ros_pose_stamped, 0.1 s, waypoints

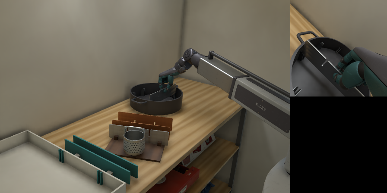R 810 -152 94, 5 7 -100, 94 32 7, 0, tips 15 42 121, 22 57 122, 6 54 122, -7 29 64, -16 31 56. Base. Camera -97 944 614, 64 -67 -37, -71 -70 4
pose: {position: {x: 0.8098, y: -0.1517, z: 0.0941}, orientation: {x: -0.580, y: -0.814, z: -0.044, w: 0.000}}
gripper: {position: 0.0000}
thumb: {thumb_x: 0.0150, thumb_y: 0.0422, thumb_z: 0.1210}
index: {index_x: 0.0224, index_y: 0.0575, index_z: 0.1216}
middle: {middle_x: 0.0058, middle_y: 0.0538, middle_z: 0.1221}
ring: {ring_x: -0.0075, ring_y: 0.0289, ring_z: 0.0643}
little: {little_x: -0.0164, little_y: 0.0315, little_z: 0.0562}
base: {forward: 0.0000, left: 0.0000, turn_left: 0.000}

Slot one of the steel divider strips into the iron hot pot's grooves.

pose: {position: {x: 0.8098, y: -0.1517, z: 0.0956}, orientation: {x: -0.580, y: -0.814, z: -0.043, w: 0.000}}
gripper: {position: 0.0009}
thumb: {thumb_x: 0.0135, thumb_y: 0.0547, thumb_z: 0.1150}
index: {index_x: 0.0218, index_y: 0.0523, index_z: 0.1200}
middle: {middle_x: 0.0050, middle_y: 0.0461, middle_z: 0.1179}
ring: {ring_x: -0.0077, ring_y: 0.0292, ring_z: 0.0632}
little: {little_x: -0.0159, little_y: 0.0315, little_z: 0.0568}
base: {forward: -0.0001, left: 0.0000, turn_left: 0.000}
